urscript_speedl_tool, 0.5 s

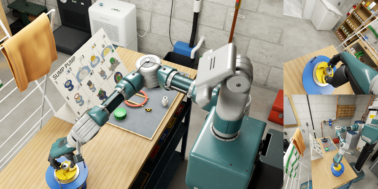R -294 1045 704, 1 100 2, -100 1 0, 32, tips 16 24 124, 24 70 126, 6 71 125, -10 40 65, -21 40 59. Base. Camera 1194, -1 70 72, 100 1 0

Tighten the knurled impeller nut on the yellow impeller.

speedl(in_tool([-0.003, 0.001, -0.001, -0.01, 0.00, -1.43]), a=5)
rq_move(171)
set_thumb([0.000, 0.000, 0.000])
set_index([0.000, 0.000, 0.000])
set_middle([0.000, 0.000, 0.000])
set_ring([0.000, 0.000, 0.000])
set_little([0.000, 0.000, 0.000])
set_base([0.000, 0.000, 0.000])
